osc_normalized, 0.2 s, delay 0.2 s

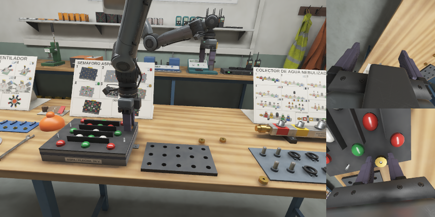R -30 -357 70, 0 0 -100, 40 91 0, 34. L 461 -51 271, 0 0 -100, 0 -100 0, 94. Base. Camera -104 -979 399, 30 88 -38, 95 -30 4

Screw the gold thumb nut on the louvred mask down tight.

[0.001, 0.000, 0.000, 0.000, 0.000, 0.638, 0.27, 0.000, 0.000, 0.000, 0.000, 0.000, 0.000, -1.00, 0.000, 0.000, 0.000]
